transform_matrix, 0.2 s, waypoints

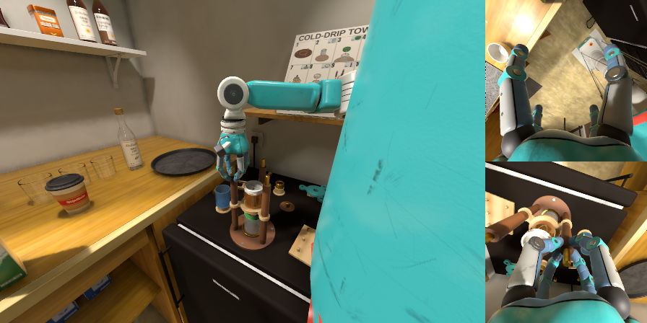R 357 -402 215, 0 1 -100, 88 -48 0, 16, tips 0 -14 123, 15 0 123, 0 15 123, -14 0 123. L 477 103 428, 0 0 -100, 0 -100 0, 126, tips 0 73 123, 73 0 123, 0 -73 123, -73 0 123. Base. Head -58 25. Camera 125 -78 444, 48 -77 -42, -85 -53 0
right matrix: 0.480 0.878 0.003 0.357 0.877 -0.480 0.009 -0.402 0.009 -0.001 -1.000 0.215; gripper: 0.016; thumb: 0.000 -0.014 0.123; index: 0.015 0.000 0.123; middle: 0.000 0.015 0.123; ring: -0.014 0.000 0.123
left matrix: 1.000 0.000 -0.001 0.477 0.000 -1.000 0.000 0.103 -0.001 0.000 -1.000 0.428; gripper: 0.126; thumb: 0.000 0.073 0.123; index: 0.073 0.000 0.123; middle: 0.000 -0.073 0.123; ring: -0.073 0.000 0.123
base: 0.000 0.000 0.000
head: -1.010 0.436

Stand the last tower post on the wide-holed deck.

right matrix: 0.474 0.881 -0.002 0.357 0.881 -0.474 0.000 -0.402 -0.001 -0.002 -1.000 0.215; gripper: 0.026; thumb: 0.000 -0.020 0.123; index: 0.021 0.000 0.123; middle: 0.000 0.021 0.123; ring: -0.020 0.000 0.124
left matrix: 1.000 0.000 -0.001 0.478 0.000 -1.000 0.000 0.103 -0.001 0.000 -1.000 0.428
